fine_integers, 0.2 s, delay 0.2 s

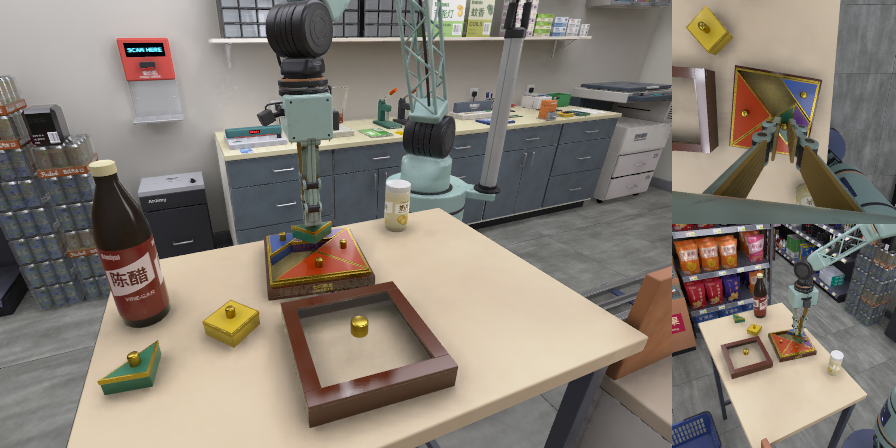R 673 -128 110, -1 2 -100, -81 -59 -1, 14. Base. Camera 1291 192 425, -83 -35 -44, -39 92 -1
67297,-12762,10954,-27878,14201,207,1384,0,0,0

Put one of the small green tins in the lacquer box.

67420,-13067,9938,-28013,14150,-13,31,2,-2,3
